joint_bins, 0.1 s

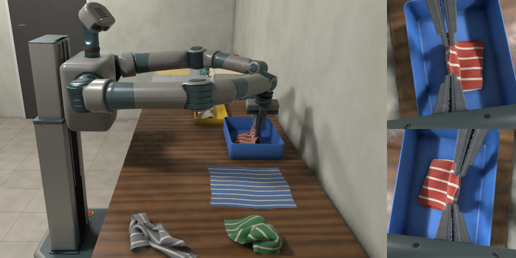R joints 97 20 -97 63 -71 77 -47, 759 -78 75, 1 27 -96, 100 -2 1, 4. L joints 97 12 -97 55 -70 78 -50, 768 16 75, 0 -28 -96, -100 2 -1, 2. Torso joints 568. Base. Camera 442 -1529 676, 3 93 -37, 100 -2 2

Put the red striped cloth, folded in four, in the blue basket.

125 124 128 118 129 130 122 0 125 123 128 115 129 131 121 5 128 128 128 128
